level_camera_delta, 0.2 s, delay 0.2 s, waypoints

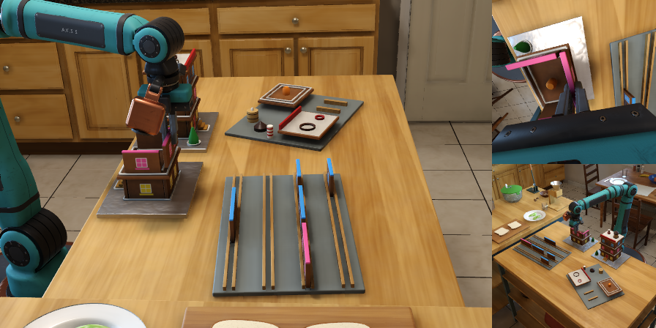R -199 603 1338, 0 100 0, 100 0 -8, 8. Base. Camera 1597, -2 45 89, 100 5 0

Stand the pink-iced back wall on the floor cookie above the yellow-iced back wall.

R495507500500499499501 B500500500
